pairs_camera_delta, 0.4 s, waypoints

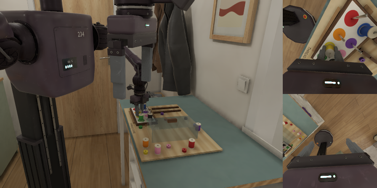R -13 -22 384, -1 94 34, -40 30 -87, 110. L -12 117 1193, -1 94 34, 75 -22 63, 27. Base. Camera 559, 1 -94 -34

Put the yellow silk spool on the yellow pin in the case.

R: position x=-1 y=+1 z=+0 rotation rx=+0.1 ry=+0.0 rz=-0.1 | L: position x=-1 y=+2 z=+0 rotation rx=+0.1 ry=+0.0 rz=-0.1 grip=+16 | base forward=+0 left=+0 turn_left=+0.0
